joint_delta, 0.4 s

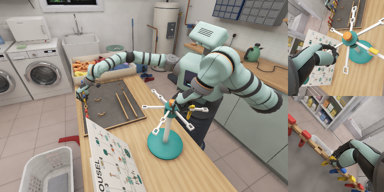R joints 90 75 -79 64 96 -68 59, 666 -481 101, 0 -1 -100, 91 -42 0, 7, tips 13 30 105, 18 49 106, 4 51 105. L joints 112 45 -52 61 145 -130 34, 564 124 306, -15 27 -95, -47 83 31, 0, tips 28 -65 79, 24 -92 102, 4 -34 54. Torso joints 198. Base. Camera 935 231 647, -61 -51 -60, -66 75 2

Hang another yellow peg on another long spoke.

R570496529455552394478493t501512496i499491497m500497499 Lt501500501i500500500m500500501 B500500500
